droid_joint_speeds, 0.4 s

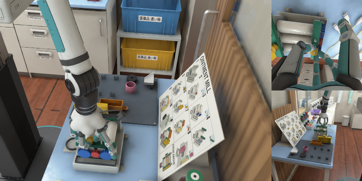R joints 41 58 97 -1 24 97, 457 -350 121, 0 -1 -100, -74 -67 0, 16, tips 0 -16 145, 89 -29 145, 3 12 143, -13 15 147, -89 -29 145. Torso joints 929. Base. Camera 617 -831 776, -4 75 -66, 100 8 4

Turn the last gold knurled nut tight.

[-0.01, -0.02, 0.05, 0.04, -0.01, -0.03, 0.89, -0.003, -0.060, 0.040, 0.000, 0.000, 0.000, 0.019, 0.022, 0.016, -0.035, 0.080, 0.060, 0.000, 0.000, 0.000, 0.000, 0.000, 0.000, 0.000]
